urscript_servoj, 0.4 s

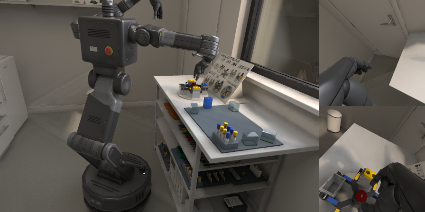R joints 9 86 -24 98 -67 46 149, 390 -428 961, -9 16 -98, 87 49 0, 25, tips 15 19 124, 15 75 126, 7 44 73, -10 41 64, -22 40 57. L joints 106 -4 -57 68 55 -111 59, 499 -70 1339, 0 0 -100, -100 0 0, 96, tips 15 12 123, 21 -106 124, 4 -106 125, -13 -107 122, -28 -104 102. Torso joints 378. Base. Camera -1015 -755 1367, 84 36 -41, 41 -91 4
servoj([0.1546, 1.5055, -0.4274, 1.7047, -1.1718, 0.7943, 2.5921]) # right
rq_move(188) # right
set_thumb([0.015, 0.019, 0.124]) # right
set_index([0.015, 0.075, 0.126]) # right
set_middle([0.007, 0.044, 0.073]) # right
set_ring([-0.010, 0.041, 0.064]) # right
set_little([-0.022, 0.040, 0.057]) # right
servoj([1.8486, -0.0630, -0.9910, 1.1877, 0.9648, -1.9311, 1.0265]) # left
rq_move(0) # left
set_thumb([0.015, 0.012, 0.123]) # left
set_index([0.021, -0.106, 0.124]) # left
set_middle([0.004, -0.106, 0.125]) # left
set_ring([-0.013, -0.107, 0.122]) # left
set_little([-0.028, -0.104, 0.102]) # left
set_torso([0.378])
set_base([0.000, 0.000, 0.0000])

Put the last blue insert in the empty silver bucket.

servoj([0.3894, 1.9089, -1.0898, 1.7889, -0.4249, 0.5738, 1.7630]) # right
rq_move(189) # right
set_middle([0.007, 0.043, 0.075]) # right
set_ring([-0.010, 0.041, 0.065]) # right
set_little([-0.022, 0.039, 0.059]) # right
servoj([1.8519, -0.0646, -0.9907, 1.1821, 0.9646, -1.9305, 1.0236]) # left
set_torso([0.377])
set_base([0.000, 0.000, 0.0011])
